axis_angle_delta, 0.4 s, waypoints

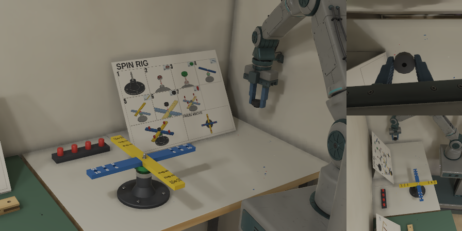R 614 -105 127, 1 -1 -100, -96 -29 -1, 37. Camera -607 749 641, 85 -38 -37, -39 -92 5

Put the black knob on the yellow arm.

position: -9.8 2.5 0.4; rotation: 0.05 1.00 0.06 0.4; gripper: 2.7
